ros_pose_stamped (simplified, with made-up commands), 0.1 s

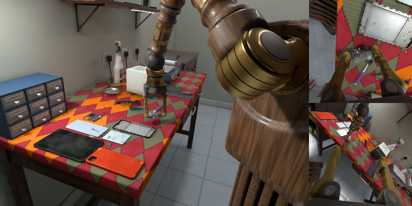R 382 -68 261, 37 84 -39, 91 -25 33, 100. L 432 244 52, -6 -3 -100, 26 96 -5, 56. Camera -210 549 401, 83 -39 -40, -40 -91 5
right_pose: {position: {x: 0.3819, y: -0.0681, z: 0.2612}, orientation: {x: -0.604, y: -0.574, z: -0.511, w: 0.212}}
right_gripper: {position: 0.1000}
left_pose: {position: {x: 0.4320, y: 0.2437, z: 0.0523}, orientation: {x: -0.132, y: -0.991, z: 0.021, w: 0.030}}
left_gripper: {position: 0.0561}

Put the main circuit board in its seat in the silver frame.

right_pose: {position: {x: 0.3819, y: -0.0680, z: 0.2611}, orientation: {x: -0.604, y: -0.574, z: -0.511, w: 0.212}}
left_pose: {position: {x: 0.4390, y: 0.2732, z: 0.0525}, orientation: {x: -0.351, y: -0.936, z: 0.005, w: 0.014}}
left_gripper: {position: 0.0507}
